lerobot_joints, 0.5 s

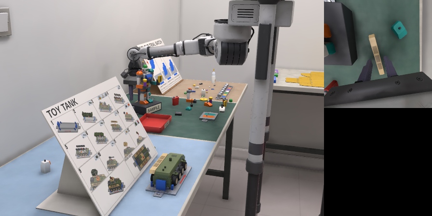R joints 69 86 -98 79 -92 82 -79, 755 -296 32, 0 1 -100, 100 -2 0, 33. Torso joints 656. Base. Camera 5 1373 520, 33 -90 -28, -94 -34 1
{"j1.pos": 69.4, "j2.pos": 86.4, "j3.pos": -97.9, "j4.pos": 79.0, "j5.pos": -91.7, "j6.pos": 81.6, "j7.pos": -78.9, "grip.pos": 30, "t1.pos": 656.5, "forward.pos": 0.0, "left.pos": 0.0, "turn_left.pos": 0.0}

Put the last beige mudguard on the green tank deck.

{"j1.pos": 69.4, "j2.pos": 85.5, "j3.pos": -98.9, "j4.pos": 79.0, "j5.pos": -92.9, "j6.pos": 80.3, "j7.pos": -79.4, "grip.pos": 31, "t1.pos": 656.5, "forward.pos": 0.0, "left.pos": 0.0, "turn_left.pos": 0.0}
